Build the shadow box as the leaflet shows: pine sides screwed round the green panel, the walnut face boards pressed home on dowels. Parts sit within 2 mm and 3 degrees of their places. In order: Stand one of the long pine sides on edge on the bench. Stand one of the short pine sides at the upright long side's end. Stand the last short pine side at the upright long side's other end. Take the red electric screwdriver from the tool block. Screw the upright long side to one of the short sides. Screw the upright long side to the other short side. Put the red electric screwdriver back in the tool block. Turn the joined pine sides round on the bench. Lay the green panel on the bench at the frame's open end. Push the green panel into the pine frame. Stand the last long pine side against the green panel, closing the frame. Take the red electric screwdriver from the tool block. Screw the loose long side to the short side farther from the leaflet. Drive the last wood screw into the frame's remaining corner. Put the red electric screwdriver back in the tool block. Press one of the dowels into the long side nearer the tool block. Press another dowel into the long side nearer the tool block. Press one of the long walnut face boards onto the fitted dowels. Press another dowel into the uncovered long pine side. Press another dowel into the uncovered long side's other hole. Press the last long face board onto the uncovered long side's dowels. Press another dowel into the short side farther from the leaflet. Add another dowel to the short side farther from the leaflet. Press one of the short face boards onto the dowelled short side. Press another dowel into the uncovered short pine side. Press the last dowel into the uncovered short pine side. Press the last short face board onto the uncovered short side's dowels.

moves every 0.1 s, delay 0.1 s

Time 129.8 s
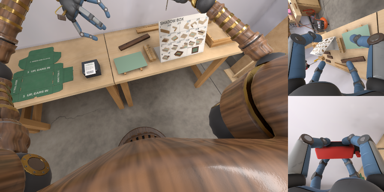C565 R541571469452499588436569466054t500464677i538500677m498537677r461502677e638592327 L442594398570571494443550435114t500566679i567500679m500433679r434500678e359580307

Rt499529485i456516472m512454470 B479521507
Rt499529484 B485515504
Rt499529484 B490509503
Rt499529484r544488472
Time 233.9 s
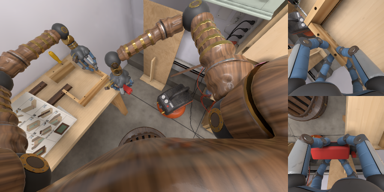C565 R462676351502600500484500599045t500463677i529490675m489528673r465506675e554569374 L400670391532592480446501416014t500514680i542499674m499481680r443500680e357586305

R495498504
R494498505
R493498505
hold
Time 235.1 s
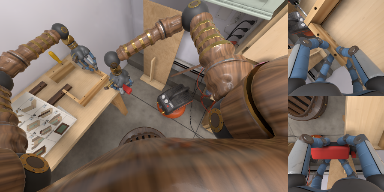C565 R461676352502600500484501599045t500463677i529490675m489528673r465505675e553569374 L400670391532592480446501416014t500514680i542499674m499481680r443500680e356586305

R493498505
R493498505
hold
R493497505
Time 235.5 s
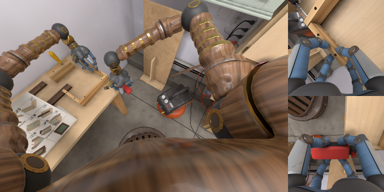C565 R461676352502600500484501599045t500463677i529490675m489528673r465505675e553569374 L400670391532592480446501416014t500514680i542499674m499481680r443500680e356586305

hold
hold
R493498505
hold
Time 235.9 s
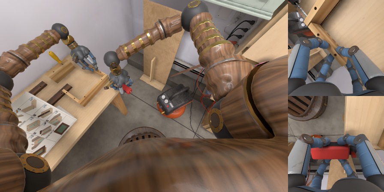C565 R460676352502600500484501599045t500463677i529490675m489528673r465506675e553569374 L400670391532592480446501416014t500514680i541499674m499481681r443500680e357586305

Lt500498499i497501503r503501498
R494497504 Lt500496498i492502502r504501497
Lt500495497i491503502
Lt500492495i491504502m501506496r508502496
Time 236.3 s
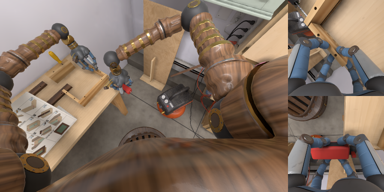C565 R460676352502600500484500599045t500463677i529490675m489528673r465506675e553569374 L400670391532592480446501416014t500515680i540499674m498482680r442500679e357586305

Lt500490494i491504502r512502497
Lt500488493m501506496r515502497
hold
hold
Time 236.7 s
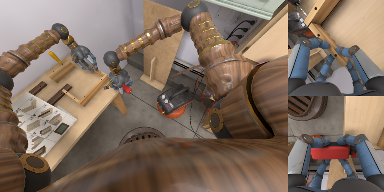C565 R460676352502600500484501599045t500463677i529490675m489528673r465506675e553569374 L400670391533592480446501416014t500514679i540499673m498481679r442500678e357586305

Lt500498499i497501503r504500501
Lt500496499i493502502r506500502
Lt500494499i491503502m501506496r509500502
Lt500492498r511501502
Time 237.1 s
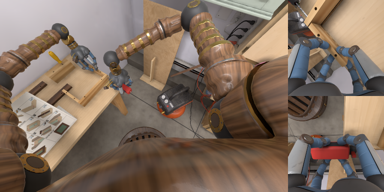C565 R460676352502600500484500599045t500463677i529490675m489528673r465506675e553569374 L400670391532593480446500416014t500514680i540499673m498481679r441500680e357586305

Lt500490496i491504502m500506496r514501499
Lt500489493i491505502r517501496
hold
R495498504
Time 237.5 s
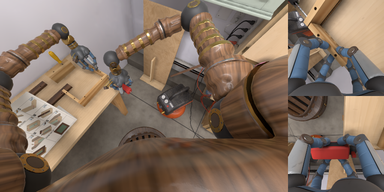C565 R460676352502600500484501599045t500463677i529490675m489528673r465506675e553569374 L400670391531593480446500416014t500514680i541499673m498481679r442500681e356586305

hold
hold
R494498504
R493498505
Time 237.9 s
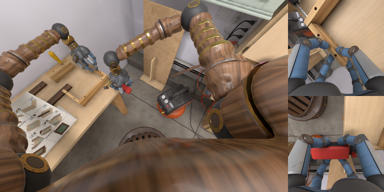C565 R460676352502600500484501599045t500463677i529490675m489528673r465506675e553569374 L400670391532593480446500416014t500514680i541499673m498481678r442500681e356586305

hold
hold
R493498505
hold
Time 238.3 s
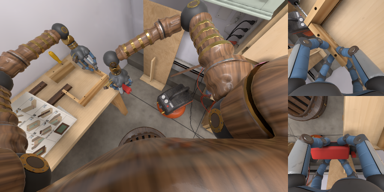C565 R460676352502600500484501599045t500463677i529490675m489528673r465506675e552569374 L400670391532593480446500416014t500514680i541499673m498481678r442500681e356586305

R493497505
R493497505
hold
R493498506
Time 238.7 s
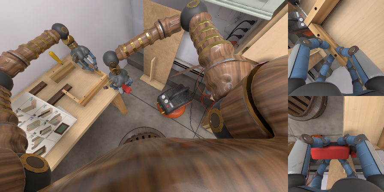C565 R460676352502600500484501599045t500463677i529490675m489528673r465505675e552569374 L400670391532593480446500416014t500514680i540499673m498481678r442500681e356586305

hold
hold
R493497505
hold
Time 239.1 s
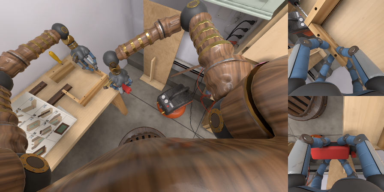C565 R459676353502600500484501599045t500463677i529489675m489528673r465505675e552569374 L400670391532593480446500416014t500514680i540499673m498481678r442500681e356586305

hold
R492498505
hold
hold
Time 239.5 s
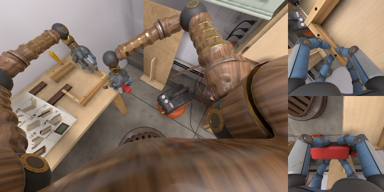C565 R459676353502600500484500599045t500463677i529490675m489527672r465505675e552569374 L399670392532593480446500416014t500514680i540499673m498481678r442500681e356586305

R494497505
hold
hold
hold
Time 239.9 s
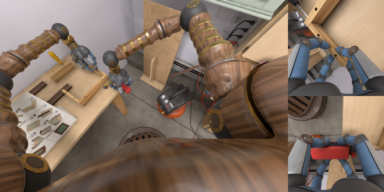C565 R459676353502600500484500599045t500463677i529490675m489527673r465506675e552569374 L399670391532593480446500416014t500514680i540499673m498481678r442500681e356586305

hold
hold
hold
hold
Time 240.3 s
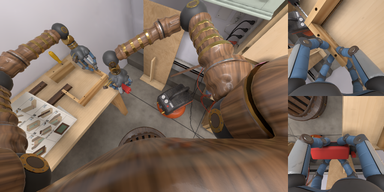C565 R459676353502600500484500599045t500463677i529490675m489528673r465506675e552569374 L399670391532593480446500416014t500514680i540499673m498481678r442500681e356586305

hold
hold
hold
hold
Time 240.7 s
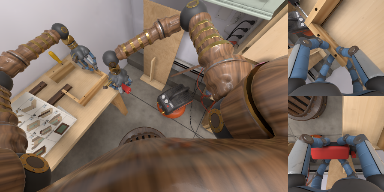C565 R459676353502600500484500599045t500463677i529490675m489528673r465506675e552569374 L399670391532593480446500416014t500514680i540499673m498481678r442500681e357586305

hold
hold
hold
hold
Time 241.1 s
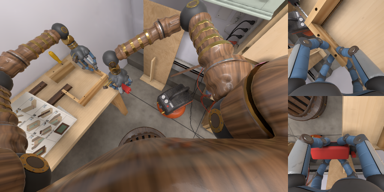C565 R459676353502600500484500599045t500463677i529490675m489528673r465506675e552569374 L399670391532593480446500416014t500514680i540499673m498481678r442500681e356586305

R493498505
hold
hold
R493497505
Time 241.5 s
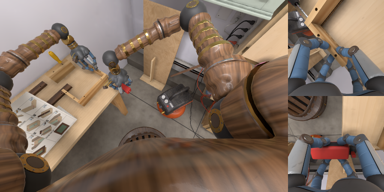C565 R459676353502600500484500599045t500463677i529489675m489527672r465506675e552569374 L399670392532593480446500416014t500514680i540499673m498481678r442500681e356586305

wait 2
R492497506
hold
R493497505
hold
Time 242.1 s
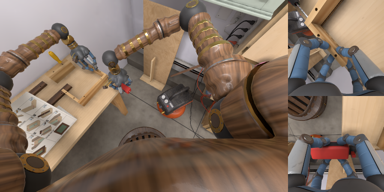C565 R459676353503600500484500599045t500463678i528489675m488527672r465506675e551569374 L399670392532593480446500416014t500514680i540499673m498481678r441500681e356586305

hold
R492498505
hold
R493497505
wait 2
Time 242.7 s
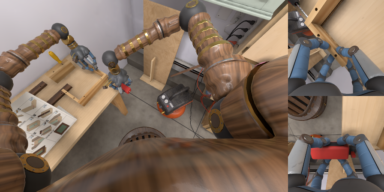C565 R459676353503600500484500599044t500463678i528489675m488527672r465506675e551569374 L399670392532593480446500416014t500514680i540499673m498481678r441500681e356586305

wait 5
R492497505
hold
R493497505
hold
hold
hold
R492497506
hold
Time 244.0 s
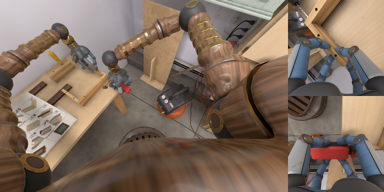C565 R459676353503600500484500599044t500463678i528489675m488527672r465506675e551569374 L399670392532593480446500416014t500514680i540499673m498481678r441499681e356586305

R493497505
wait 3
R492497505
hold
hold
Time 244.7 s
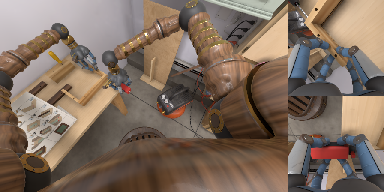C565 R458676353503600500484500599044t500463678i528489675m488527672r465505675e551569374 L399670392532593480446500416014t500514680i540499673m498481678r441499681e356586305

R493497506
hold
hold
R493497505
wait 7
Lt500512499i496502503m500491500r506501497
Li492503502r507501497
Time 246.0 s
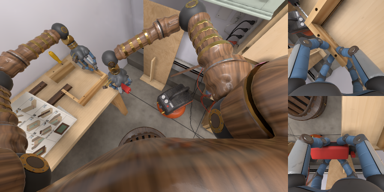C565 R458676353503600500484500599044t500463678i528489674m488527672r465506675e551569374 L399670392532593480446500416016t500515679i539499673m498480678r440500680e356586305

Lt500512499i491504502m500491500r510502497
L503518495t500511500i491504502r516501496
Lt500505501i491503502m500499500r520500496
Lt500501501m500501500
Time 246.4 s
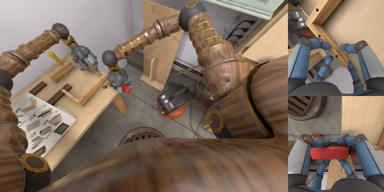C565 R458676353503600500484500599044t500463677i528489674m488527672r465506675e551569374 L400670391531593480446501416040t500531679i537500672m498471678r438501679e356586305

hold
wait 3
R496497503
R498497501
R501498499 L501518496
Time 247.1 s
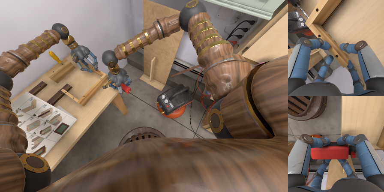C565 R459676353502600500484500599044t500463677i528489675m488527672r466506675e552568374 L400670391532593480446501416037t500529679i537500672m498472678r438501679e356586305

R504499497 L500517497
R507499495 L499514499
R509499494t500529484i466509476m511465477r537491477 L498509500
R511499493 L499502500
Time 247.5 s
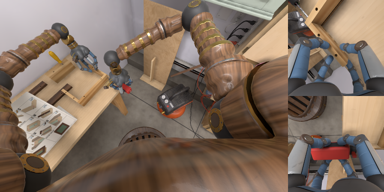C565 R461676351501600500485500599044t500465676i529490675m490529673r467509675e555568374 L400670392532592480446501416037t500529679i541500675m498472678r444501678e357586305

R512499492 L499495500t500499500i497499503r501499501
R513498491m509464476 L499486500i495498502r499498502
R512498492 L499477500i498497503r496498503
R510498493 L499470499i503499502m501501501r497500501e498482503
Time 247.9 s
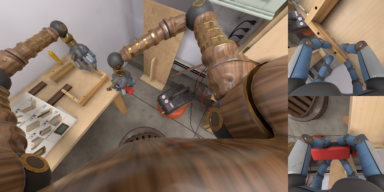C565 R466676347500600499485501599044t500465676i529490675m490529673r467509675e560567373 L399665392530594481445500416037t500528679i538499678m498472678r446499680e356582303

R508499494 L500471499i504501500r500501499
Ri465511475m508464476r536489477 L501483499m502500500
Lt500499500
L501500500m501500500
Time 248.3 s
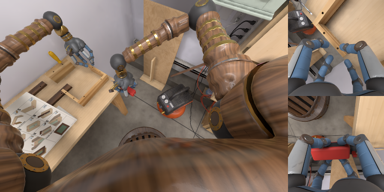C565 R468676346500600500484501599044t500465676i529490675m490529673r467509675e561567373 L398656392529594482445500416036t500528679i541500679m499473679r445500679e355578303

Li501500500
hold
R501498499
R504499497500500499500 L501498498
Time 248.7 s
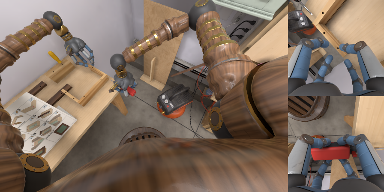C565 R468676346501600499485501599044t500465676i529490675m490529673r467509675e561567373 L398656392529594481445500416035t500527679i542500679m500473679r445500679e355578303

R508500495501500498500 L502498498
R508500495t500528485m507463475r536488478
hold
hold
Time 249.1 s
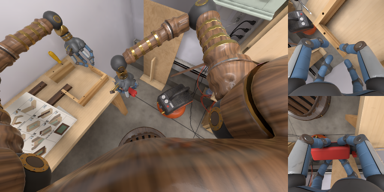C565 R471676344502600500485500599044t500465676i529490675m490529673r467509675e561567373 L398656392529594481445500416035t500527679i542500679m500473679r445500679e355578303

hold
R500485499 L501486499t500497500i496500500m500503500r504500500
R497470499499501501500 L500471498i490500500r510500500
R489460500497504503500 L498458494501500501500i488500500r513500500e495479498
